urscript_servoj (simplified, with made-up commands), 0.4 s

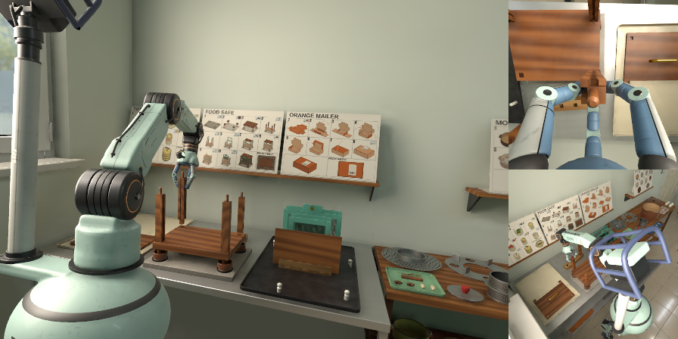R joints -9 42 60 1 90 -51, 545 95 269, -31 -1 -95, 47 87 -16, 14, tips 0 -20 146, 18 11 146, -3 2 144. Torso joints 307. Base. Camera -630 -510 533, 96 24 -14, 25 -97 5
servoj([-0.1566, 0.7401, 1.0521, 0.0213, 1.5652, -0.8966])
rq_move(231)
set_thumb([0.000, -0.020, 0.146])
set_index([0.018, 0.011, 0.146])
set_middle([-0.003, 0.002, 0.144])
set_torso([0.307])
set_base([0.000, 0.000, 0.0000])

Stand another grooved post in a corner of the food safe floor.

servoj([-0.1477, 0.7603, 1.0316, 0.0328, 1.5663, -0.8918])
rq_move(255)
set_thumb([0.001, -0.003, 0.138])
set_index([-0.001, -0.007, 0.133])
set_middle([0.007, -0.004, 0.138])
set_base([0.000, 0.000, 0.0001])
